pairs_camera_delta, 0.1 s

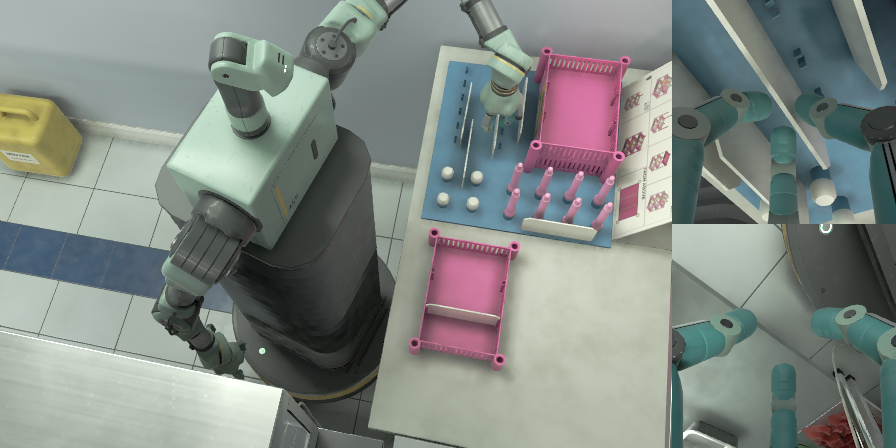R -286 393 1986, 9 32 94, 100 -2 -9, 40, tips 0 -28 147, 24 14 147, -24 14 147. L 384 -246 1695, 8 39 92, 98 14 -15, 17, tips 0 17 147, 15 -9 147, -14 -8 147. Base. Camera 2428, -8 -39 -92

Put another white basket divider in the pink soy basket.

R: position x=+0 y=+0 z=+0 rotation rx=+0.1 ry=+0.0 rz=+0.0 grip=+1 thumb thumb_x=+0 thumb_y=+0 thumb_z=+0 middle middle_x=+0 middle_y=+0 middle_z=+0 | L: position x=+1 y=+4 z=+9 rotation rx=-0.1 ry=+0.1 rz=+0.0 grip=-10 thumb thumb_x=+0 thumb_y=-5 thumb_z=+0 index index_x=-5 index_y=+3 index_z=+0 middle middle_x=+5 middle_y=+3 middle_z=+0 | base forward=+0 left=+0 turn_left=+0.0
